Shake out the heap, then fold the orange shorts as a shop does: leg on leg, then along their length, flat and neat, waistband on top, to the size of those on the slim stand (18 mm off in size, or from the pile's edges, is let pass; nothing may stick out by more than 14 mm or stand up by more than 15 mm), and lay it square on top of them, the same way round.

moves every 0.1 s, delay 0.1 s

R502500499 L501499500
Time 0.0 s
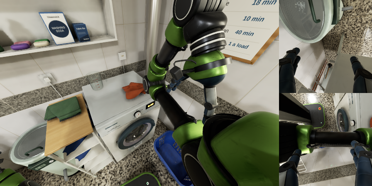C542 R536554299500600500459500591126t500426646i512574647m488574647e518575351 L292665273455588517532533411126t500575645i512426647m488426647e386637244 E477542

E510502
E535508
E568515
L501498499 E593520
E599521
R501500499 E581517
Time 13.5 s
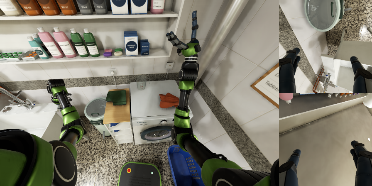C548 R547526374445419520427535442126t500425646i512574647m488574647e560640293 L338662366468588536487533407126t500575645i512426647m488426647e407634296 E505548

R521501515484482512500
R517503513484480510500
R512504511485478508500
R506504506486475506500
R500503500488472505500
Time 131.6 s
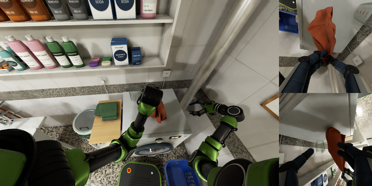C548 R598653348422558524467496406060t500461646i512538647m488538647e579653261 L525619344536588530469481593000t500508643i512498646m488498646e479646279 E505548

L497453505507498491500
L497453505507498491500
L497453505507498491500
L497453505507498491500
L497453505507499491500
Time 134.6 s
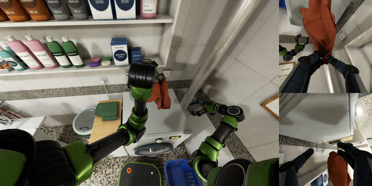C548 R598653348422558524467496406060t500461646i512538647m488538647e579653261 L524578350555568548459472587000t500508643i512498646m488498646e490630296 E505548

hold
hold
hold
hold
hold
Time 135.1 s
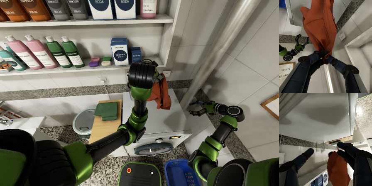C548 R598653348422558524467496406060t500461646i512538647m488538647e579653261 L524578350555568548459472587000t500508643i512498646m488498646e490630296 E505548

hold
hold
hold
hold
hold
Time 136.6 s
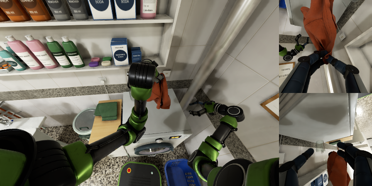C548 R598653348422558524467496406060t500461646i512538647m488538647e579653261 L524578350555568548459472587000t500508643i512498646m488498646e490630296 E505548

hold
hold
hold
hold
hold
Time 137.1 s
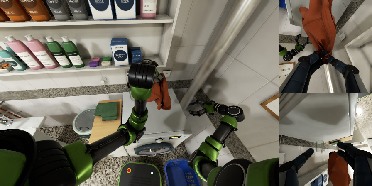C548 R598653348422558524467496406060t500461646i512538647m488538647e579653261 L524578350555568548459472587000t500508643i512498646m488498646e490630296 E505548

hold
hold
hold
hold
hold
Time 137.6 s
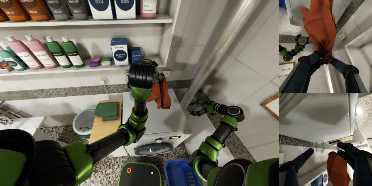C548 R598653348422558524467496406060t500461646i512538647m488538647e579653261 L524578350555568548459472587000t500508643i512498646m488498646e490630296 E505548

hold
hold
hold
hold
hold
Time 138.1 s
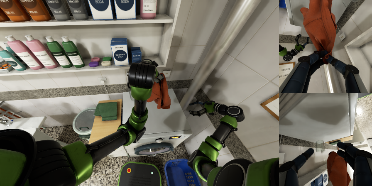C548 R598653348422558524467496406060t500461646i512538647m488538647e579653261 L524578350555568548459472587000t500508643i512498646m488498646e490630296 E505548

hold
hold
hold
hold
hold
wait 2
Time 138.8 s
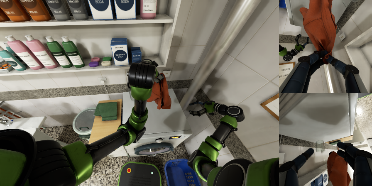C548 R598653348422558524467496406060t500461646i512538647m488538647e579653261 L524578350555568548459472587000t500508643i512498646m488498646e490630296 E505548

hold
hold
R487503493502500504500t500493500i500507500m500507500
R476508488504500508500t500485500i500515500m500515500
R466512483506500512500
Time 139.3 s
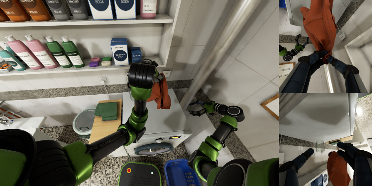C548 R597654347421556525468496406067t500458646i512541647m488541647e577654259 L524578350555568548459472587000t500508643i512498646m488498646e490630296 E505548

R462514482506500514500
R460514481506501515500
R460514481505501515500
R460514481504502515500
R460514481504502515500
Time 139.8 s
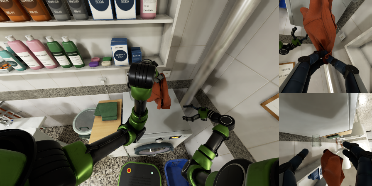C548 R583659341413539529467497406089t500446646i512553647m488552647e565658247 L524578350555568548459472587000t500508643i512498646m488498646e491630296 E505548

R460514481503502515500
R460514481502502515500
R460514482501501515500
R462513482500501514500
R472510487500501510500
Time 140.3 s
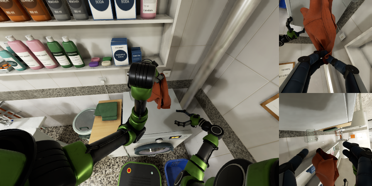C548 R569664334408522532466494406090t500446646i512553647m488552647e555660238 L524578350555568548459472587000t500508643i512498646m488498646e491630296 E505548

hold
R492502496
R497500498500500501500
hold
R499499499
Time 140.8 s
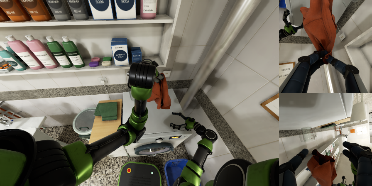C548 R562666331407514533466490407090t500446646i512553647m488552647e551659232 L524578350555568548459472587000t500508643i512498646m488498646e491630296 E505548

hold
R501496500498501500500t500506500i500494500m500495500
R505489502493502499500t500510500i500490500
R510482504487503499500t500504500i500495500m500495500
R513477506483504498500t500504500i500495500m500495500
R514475507481504498500t500503500m500495500
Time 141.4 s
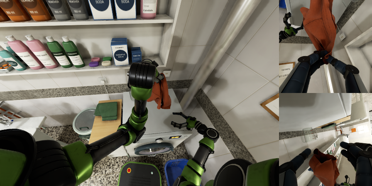C548 R565662333407518533464481409077t500453646i512546647m488547647e552660234 L524578350555568548459472587000t500508643i512498646m488498646e491630296 E505548

R514474507481505498500t500505500i500496500m500497500
R514474507481505498500t500501500i500499500
R514473507481505498500t500507500i500494500m500494500
R510474508481504498500t500499500i500500499m500499500
R500475511482504498500t500499500i500501500
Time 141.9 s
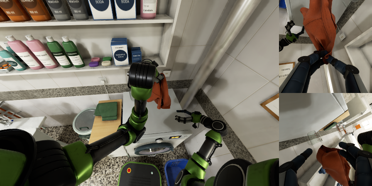C548 R571653336410529533457460419065t500459646i512541647m488542647e559659242 L524578350555568548459472587000t500508643i512498646m488498646e491630296 E505548

R490476513483504498500
R482477515483504498500i500501500m500501500
R479477516483504498500
R478477517483504498500
R480480515485503498500
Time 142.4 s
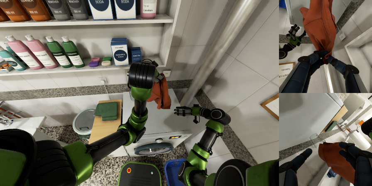C548 R565645341413538530452444433070t500456646i512543646m488543647e565658251 L524578350555568548459472587000t500508643i512498646m488498646e491630296 E505548

R486485510
R492492505495501499500
hold
hold
hold
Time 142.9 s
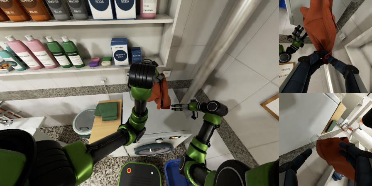C548 R562641344414542528450439439070t500456646i512543646m488543647e566657256 L524578350555568548459472587000t500508643i512498646m488498646e491630296 E505548

R499499499500500500500
hold
hold
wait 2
R496503502499496504500
R493507506499492509500
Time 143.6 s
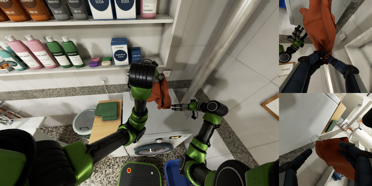C548 R562641344414542528450438439070t500456646i512543646m488543647e566657257 L524578350555568548459472587000t500508643i512498646m488498646e491630296 E505548

R491511510499489512500
R490512511499488514500
R490512511498487514500
R490511510498488514500
R487509508499491510500
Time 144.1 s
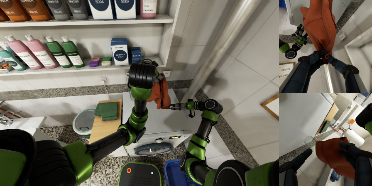C548 R559645348405528513471431434070t500456646i512543646m488543647e569655261 L524578350555568548459472587000t500508643i512498646m488498646e491630296 E505548

R485506505
R483504502
R483504500
R486502499
hold
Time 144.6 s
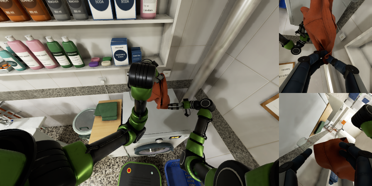C548 R554648349403521507480428433070t500456646i512543646m488543647e567655262 L524578350555568548459472587000t500508643i512498646m488498646e491630296 E505548

hold
hold
hold
hold
hold
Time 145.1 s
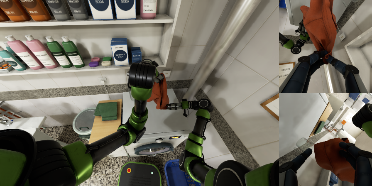C548 R552648349403521507479428433070t500456646i512543646m488543647e567655261 L524578350555568548459472587000t500508643i512498646m488498646e491630296 E505548

R498499499
hold
hold
Rt500501500i500498500m500498500
Rt500505500i500495500m500495500
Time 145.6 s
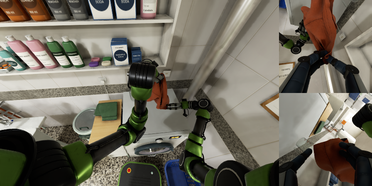C548 R552648349403521507479428433070t500456646i512543646m488543647e567655261 L524578350555568548459472587000t500508643i512498646m488498646e491630296 E505548

hold
Rt500505500i500495500m500495500
Rt500505500i500495500m500495500
Rt500505500i500495500m500495500
Rt500505500i500495500m500495500
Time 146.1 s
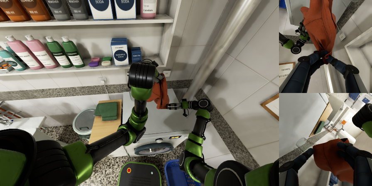C548 R552648349403521507479428433058t500462646i512537646m488537647e567655261 L524578350555568548459472587000t500508643i512498646m488498646e491630296 E505548

Rt500505500i500495500m500495500
Rt500505500i500495500m500495500
Rt500505500i500495500m500495500
Rt500506500i500495500m500495500
Rt500506500i500495500m500495500
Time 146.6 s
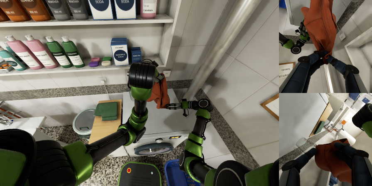C548 R552648349403521507479428433043t500470646i512529647m488530647e567655261 L524578350555568548459472587000t500508643i512498646m488498646e491630296 E505548

Rt500506500i500495500m500495500
Rt500506500i500495500m500495500
Rt500506500i500495500m500495500
Rt500506500i500495500m500495500
Rt500506500i500495500m500495500
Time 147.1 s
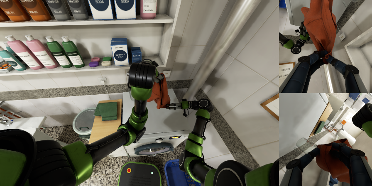C548 R552648349403521507479428433027t500479646i512522646m488523647e567655261 L524578350555568548459472587000t500508643i512498646m488498646e491630296 E505548

Rt500506500i500495500m500495500
Rt500506500i500495500m500495500
Rt500506500i500495500m500495500
Rt500506500i500495500m500495500
Rt500506500i500495500m500495500
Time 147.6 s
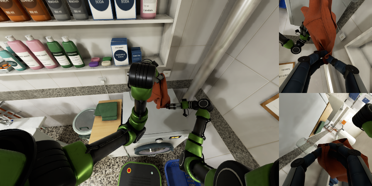C548 R552648349403521507479428433011t500488646i512515647m488516647e567655261 L524578350555568548459472587000t500508643i512498646m488498646e491630296 E505548

Rt500506500i500495500m500494500
Rt500506500i500495500m500494500
Rt500506500i500495500m500494500
Rt500505500i500495500m500494500
Rt500504499i500494500m500493499
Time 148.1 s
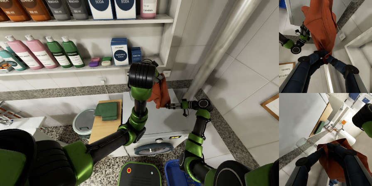C548 R552648349403521507479428433000t500495647i512509648m488509648e567655261 L524578350555568548459472587000t500508643i512498646m488498646e491630296 E505548

Ri500493499m500492498
Ri500492499m500491498
Rt500507497i500495498m500494498
Rt500520490i500486493m500485493
Rt500531480i500477487m500476486
Rt500536474i500473483m500471482
Rm500471483
hold
Rt500534476i500474485
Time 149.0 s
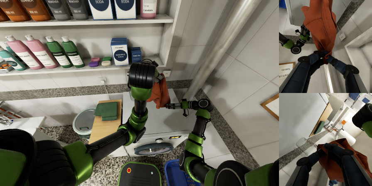C548 R552648349403521507479428433000t500496646i512505647m488507648e567655261 L524578350555568548459472587000t500508643i512498646m488498646e491630296 E505548

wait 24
R503489501505498495500 L495503499
R507479502509497490500 L492507499
R510470504514495486500 L489511500
R511467504515495484500 L488512500
R512466504516495483500 L487513501
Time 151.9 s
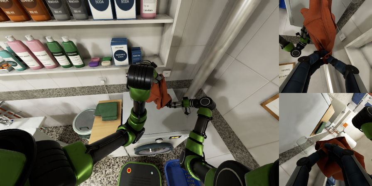C548 R554643350405530507475437426000t500496646i512505647m488507648e569654265 L523580350555568548459472587000t500508643i512498646m488498646e488632295 E505548

R512465504516495483500 L487512500
R512465504516494483500 L487512500
R512465503516494483500 L488513500
R512465503516494483500 L488513500
R512466503516495483500 L487513501
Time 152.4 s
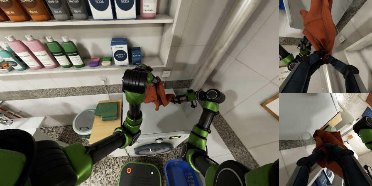C548 R560630352413549508470461413000t500496646i512505647m488507648e573650273 L518586350556568548459472587000t500508643i512498646m488498646e482637293 E505548

R512466504517495483500 L487512500
R511465504517494483500 L488513500
R505461504516494483500 L490515501
R499458504516494483500 L492518501
R494454504516495484500 L494520502
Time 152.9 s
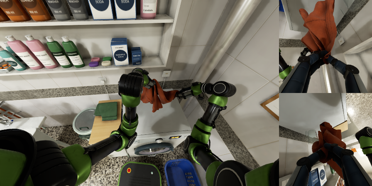C548 R564617354425565515471488405000t500496646i512504647m488507648e577645281 L514591351555568548459472587000t500508643i512498646m488498646e477642290 E505548

R491453504516495484500 L494522501
R490453503516495484500 L494522502
R490453503516494483500 L495522501
R490453503516494483500 L495522501
R490452504516495483500 L495522501
